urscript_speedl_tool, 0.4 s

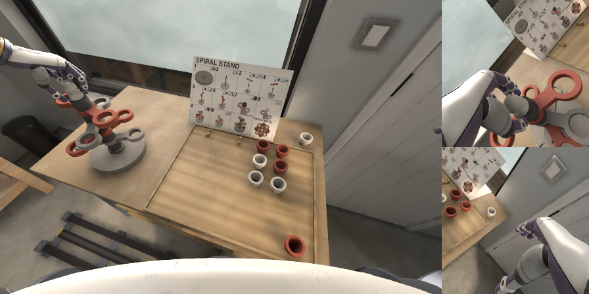R 450 243 179, 0 100 0, 0 0 100, 96, tips 15 -12 123, 21 106 124, 4 106 125, -13 107 122, -28 104 102. L -438 294 433, 2 100 1, -61 2 -79, 41, tips 15 -19 124, 24 -74 126, 6 -74 125, -10 -40 65, -21 -38 59. Base. Head 0 52. Camera 593, 0 79 62, 100 0 0

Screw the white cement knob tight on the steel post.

speedl(in_tool([0.000, 0.000, 0.000, 0.00, 0.00, 0.00]), a=5) # right
rq_move(0) # right
set_thumb([0.000, 0.000, 0.000]) # right
set_index([0.000, 0.000, 0.000]) # right
set_middle([0.000, 0.000, 0.000]) # right
set_ring([0.000, 0.000, 0.000]) # right
set_little([0.000, 0.000, 0.000]) # right
speedl(in_tool([0.001, 0.000, 0.000, -0.01, 0.01, -1.86]), a=5) # left
rq_move(148) # left
set_thumb([0.000, 0.000, 0.000]) # left
set_index([0.000, 0.000, 0.000]) # left
set_middle([0.000, 0.000, 0.000]) # left
set_ring([0.000, 0.000, 0.000]) # left
set_little([0.000, 0.000, 0.000]) # left
set_base([0.000, 0.000, 0.000])
set_head([0.00, 0.00])
